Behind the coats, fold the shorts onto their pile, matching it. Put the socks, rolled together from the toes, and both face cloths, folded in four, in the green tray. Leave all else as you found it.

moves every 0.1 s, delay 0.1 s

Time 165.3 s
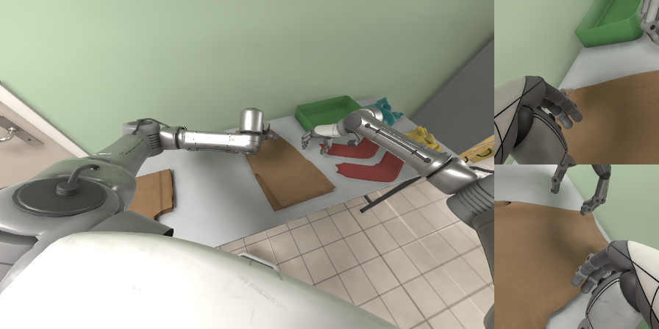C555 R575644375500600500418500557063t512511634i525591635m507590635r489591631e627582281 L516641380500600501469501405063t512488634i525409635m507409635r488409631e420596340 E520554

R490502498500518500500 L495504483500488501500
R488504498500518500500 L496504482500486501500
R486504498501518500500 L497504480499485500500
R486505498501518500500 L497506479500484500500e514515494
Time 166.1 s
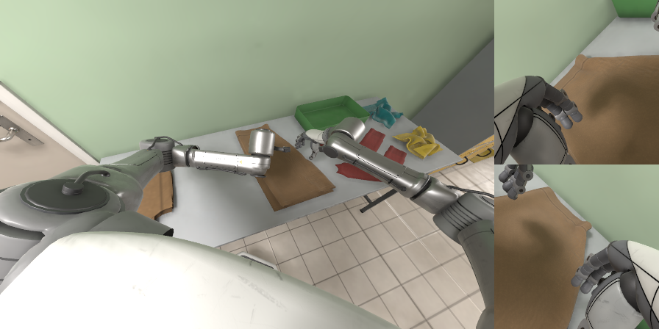C554 R566648375500600500452500588063t512511634i525591635m507590635r489591631e625592278 L515646365500600500509500400063t512488634i525409635m507409635r488409631e429608335 E520554

R496520499500504500500 L504528487499493501500e511515489
R498521499 L501523495500497501500e505507494
R499517500 L499516498e501503497
R500510499 L499507499
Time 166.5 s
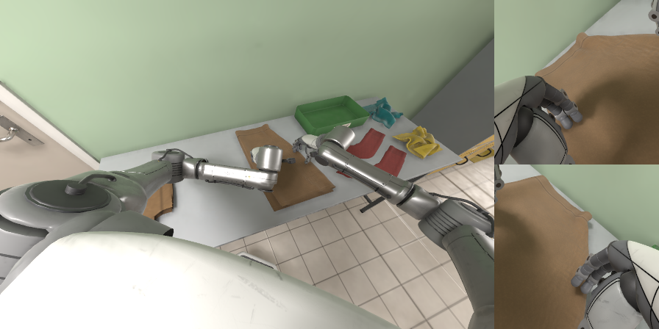C554 R564657375500600500459500591063t512511634i525591635m507590635r489591631e620599277 L516657359499600500522501402063t512488634i525409635m507409635r488409631e434616329 E520554

L500502499
hold
hold
hold
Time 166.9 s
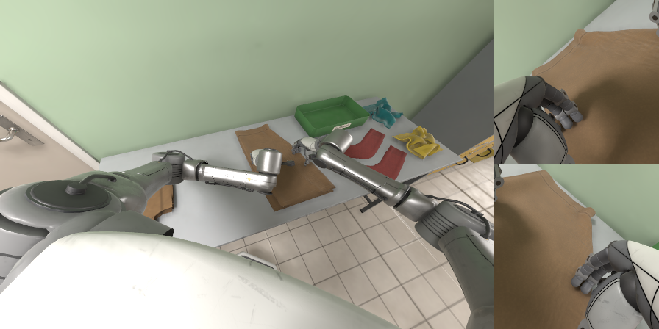C554 R564659375500600500459500591063t512511634i525591635m507590635r489591631e620600276 L516659359500600500522501402063t512488634i525409635m507409635r488409631e434616329 E520554

hold
R499499499 L500499500
R499499500 L501499500
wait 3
R499500499
R499502499 L499501499
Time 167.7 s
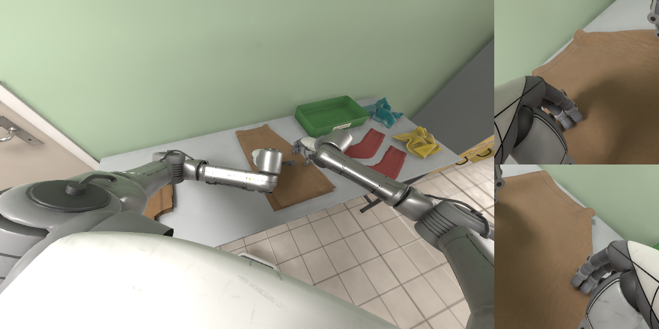C554 R564659375500600500459500591063t512511634i525591635m507590635r489591631e620600277 L517659359500600500522501402063t512488634i525409635m507409635r488409631e434616329 E520554

R500503499
R500504499 L500501500
R500504499 L500500500
R500504499 L500501499
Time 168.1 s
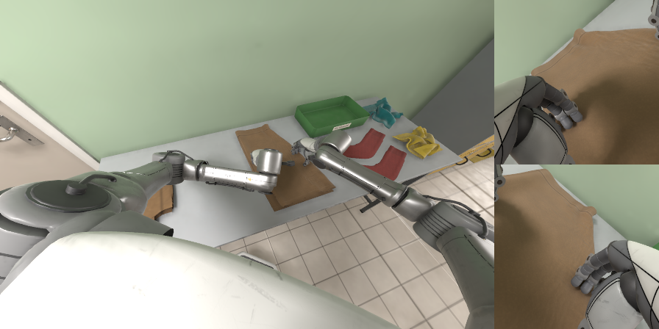C554 R564660375500600500459500591063t512511634i525591635m507590635r489591631e619601277 L517659359500600500522501402063t512488634i525409635m507409635r488409631e434616329 E520554

R500504498
L500501499
R500503499 L500502500
Ri500500501m500501501
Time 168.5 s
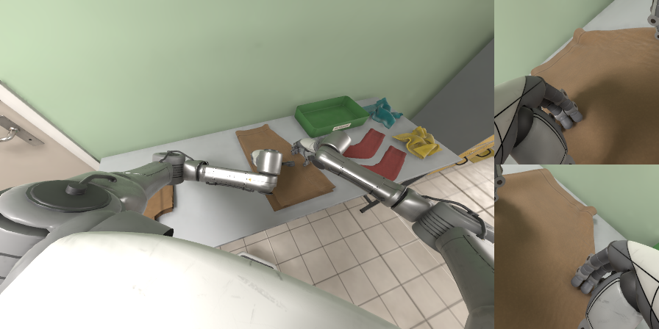C554 R564661376500600500459500591063t512511634i525591635m506590635r489591631e619601277 L517660359500600501522501402063t512488634i525409635m507409635r488409631e434616329 E520554

L500501499
R500502498 L500501499
hold
Ri500501500
Rt500500499
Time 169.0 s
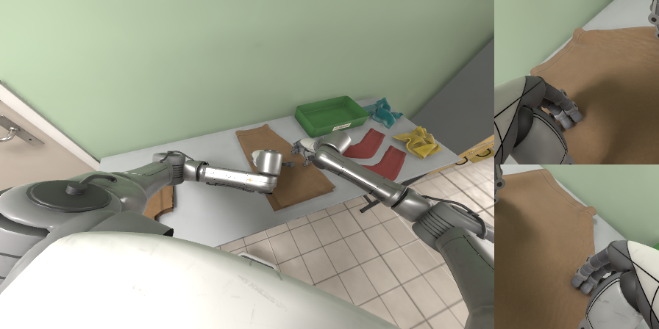C554 R564660376500600501459499591063t512511633i525590636m506590635r489591631e619601277 L517661360499600501522501402063t512489634i525409635m507409635r488409631e434616329 E520554

hold
Ri500501499 Lt500501500r500500501
hold
Rm500502500 L499501500
hold
Rt500500501 Li499501501r501500500
R500502499 L500501499
Rt500500501i501500501
Lm499499501
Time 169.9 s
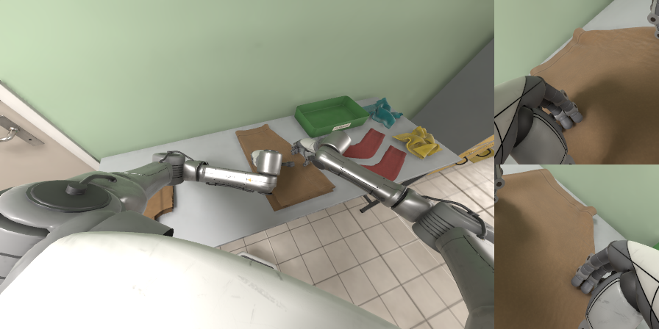C554 R564661376500600500459499591063t512511634i525591635m506591635r489591631e619601277 L517660360500600501522501402063t512489634i524410636m507409635r489409632e434616329 E520554

R500503499500500500500t501503500i500496500m500498500r500497500 Lt501497500i500502499m500503500r499503500
R500503498502500500500t501504500i500496500m500495501r500495500 L499502499501500500500t501495500i500503499m500505500r499505500
R500502498503500501500i500495500r500495500 Lt501495500i500504500
Rt501505500i500495500m500495500r500495500 Lt501495500i500505500m500505500r500505499
R500503499i500495500m500494500r500495500 L500501499i500505500m500505500r500505499
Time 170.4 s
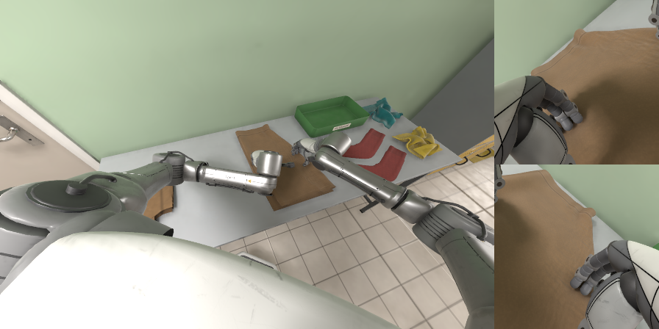C554 R564660375499600503458497591060t512512634i525587636m506587636r489587631e620602276 L517661360500600502522502402058t513486634i525412635m506413635r489413632e434616329 E520554

Ri500495500m500494500r500495500 Lt501496500i500505500m500505500r500505500
Rt501505500i500495500m500495500r500495500 L499502499t501496500i500505500m500505500r500505500
Ri500494500m500494500r500495500 Lt501496500i500505500m500505500r500505500
Rt501506500i500494500m500494500r500495500 Lt501496500i500505500m500505500r500505500
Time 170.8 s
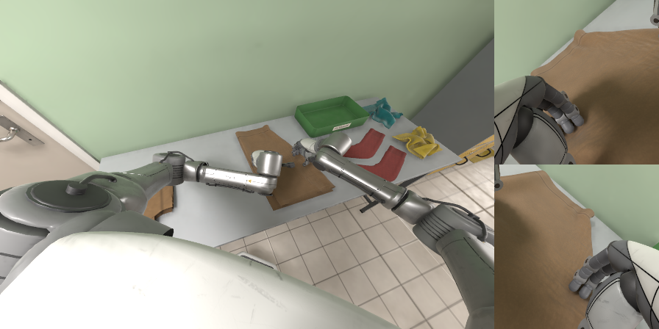C554 R564660376499600503458497591053t512513634i525581636m506581636r489580631e620602276 L517661360500600502522502402050t513483634i525417635m506418635r489418631e434617329 E520554

Ri500494500m500494500r500495500 Lt501495500i500505500m500505500r500505500
Rt501506500i500494500m500494500r500495500 Li500505500m500505500r500505500
Rt501506500i500494500m500494500r500495500 Lt501495500i500505500m500505500r500505500
Rt501506500i500493499m500494499r500495500 Lt501495500i500506500m500505500r500505500
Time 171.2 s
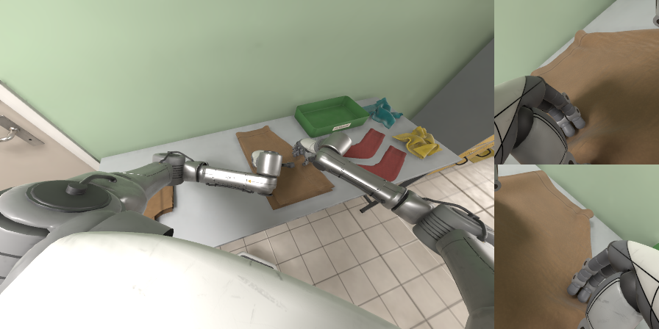C554 R564660376499600503458497591043t513515634i525574636m507574636r489573631e620602276 L517661360500600502522502402040t514480634i525422636m506424635r489425631e434617329 E520554

R500502499t501507500i499493499m500494499r500495500 Lt501495500i500506500m500505500r500505500
Rt501507500i499494500m500494500r500495500 Lt501495500i500506500m500505500r500506500
R500503499t501507500i500495500m500495500r500495500 Lt501495500i500506500m500505500r500506500
Rt501507500i500495500m500495500r500495500 Lt501495500i500507500m500505500r500506500
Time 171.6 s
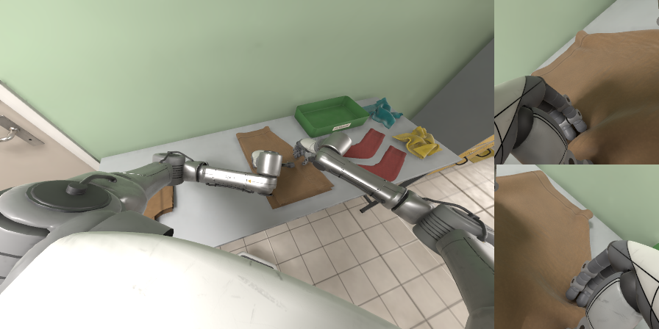C554 R564660376499600503458497591032t513519634i525567636m507567636r489566631e619602276 L517661360500600502522502402031t514476634i525428636m507430635r489431632e434617329 E520554

Rt501508500i500494500m500494500r500495500 Lt501494500i500507500m500505500r500506500
R501502499t501508500i500495500m500494500r500494500 Lt501494500i500507499m500505500r500506499
Rt501509500i500494500m500494500r500494500 Lt501494500i500508499m500505500r500507499
R500503499t501509499i500494499m500493499r500494500 Lt501493500i499507499m500505500r500506499
